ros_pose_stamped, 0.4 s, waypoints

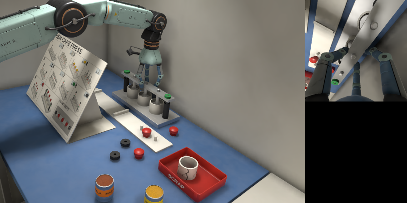R 682 4 115, -2 -1 -100, 100 0 -2, 45, tips 0 -30 151, 25 17 150, -26 17 150. Base. Camera -19 -799 595, 60 65 -47, 76 -64 9
pose: {position: {x: 0.6822, y: 0.0045, z: 0.1152}, orientation: {x: -0.707, y: -0.707, z: 0.008, w: 0.003}}
gripper: {position: 0.0451}
thumb: {thumb_x: 0.0000, thumb_y: -0.0303, thumb_z: 0.1506}
index: {index_x: 0.0255, index_y: 0.0170, index_z: 0.1498}
middle: {middle_x: -0.0258, middle_y: 0.0168, middle_z: 0.1503}
base: {forward: 0.0000, left: 0.0000, turn_left: 0.000}

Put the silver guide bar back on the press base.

pose: {position: {x: 0.6786, y: 0.0046, z: 0.1055}, orientation: {x: -0.707, y: -0.707, z: 0.008, w: 0.002}}
gripper: {position: 0.0299}
thumb: {thumb_x: 0.0000, thumb_y: -0.0176, thumb_z: 0.1472}
index: {index_x: 0.0230, index_y: 0.0102, index_z: 0.1485}
middle: {middle_x: -0.0224, middle_y: 0.0093, middle_z: 0.1488}
base: {forward: -0.0001, left: -0.0001, turn_left: 0.000}
